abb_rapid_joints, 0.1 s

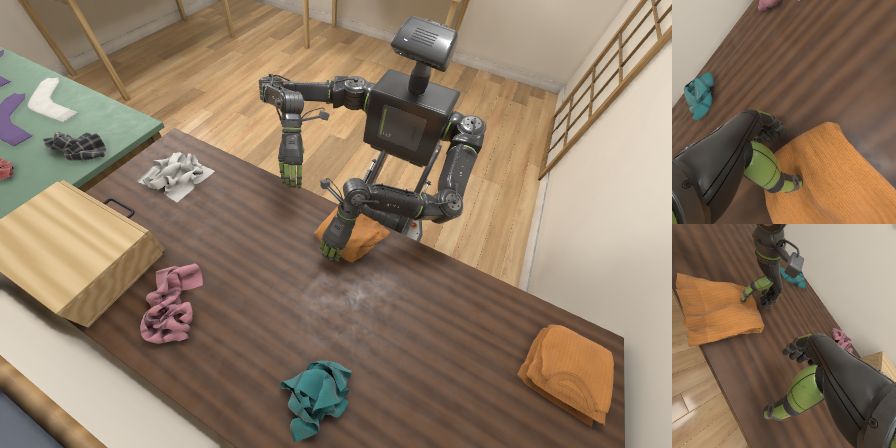R joints 84 66 -60 119 85 -79 24, 441 -228 140, 0 0 -100, 87 50 0, 86, tips 15 -3 125, 21 97 125, 4 97 125, -12 98 121, -28 97 106. L joints 80 8 -66 73 56 -93 46, 561 -12 46, -25 4 -97, -95 18 25, 69, tips 15 -5 125, 21 -89 126, 4 -89 125, -12 -90 121, -28 -92 108. Torso joints 247. Base. Camera 1017 191 886, -51 -23 -83, -48 88 5
T_ROB_R: MoveAbsJ [84.1,65.6,-59.7,119.4,85.2,-79.0,23.8], vmax, fine, tool0;
T_ROB_R: g_MoveTo 85.8;
T_ROB_R: Set_thumb [14.7,-3.4,124.6];
T_ROB_R: Set_index [21.0,97.4,124.9];
T_ROB_R: Set_middle [4.1,97.4,124.9];
T_ROB_R: Set_ring [-12.1,98.2,121.3];
T_ROB_R: Set_little [-27.8,96.7,106.3];
T_ROB_L: MoveAbsJ [79.8,8.2,-65.8,72.6,56.3,-92.7,45.8], vmax, fine, tool0;
T_ROB_L: g_MoveTo 69.3;
T_ROB_L: Set_thumb [15.1,-4.8,124.7];
T_ROB_L: Set_index [21.3,-89.0,125.6];
T_ROB_L: Set_middle [4.1,-89.3,125.2];
T_ROB_L: Set_ring [-12.5,-89.6,121.3];
T_ROB_L: Set_little [-27.9,-91.8,108.3];
Set_torso [246.5];
Set_base [0.0,0.0,0.0];

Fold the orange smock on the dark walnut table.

T_ROB_R: g_MoveTo 86.2;
T_ROB_R: Set_thumb [14.8,-3.9,123.8];
T_ROB_R: Set_index [21.0,97.6,124.9];
T_ROB_R: Set_middle [4.1,97.6,124.9];
T_ROB_R: Set_ring [-12.0,98.3,121.3];
T_ROB_R: Set_little [-28.0,97.9,106.1];
T_ROB_L: MoveAbsJ [78.9,8.6,-67.2,72.7,56.2,-90.9,46.2], vmax, fine, tool0;
T_ROB_L: g_MoveTo 69.5;
T_ROB_L: Set_thumb [15.1,-4.6,124.7];
T_ROB_L: Set_index [21.2,-89.2,125.6];
T_ROB_L: Set_middle [4.1,-89.5,125.2];
T_ROB_L: Set_ring [-12.4,-89.8,121.3];
T_ROB_L: Set_little [-27.9,-92.0,108.5];
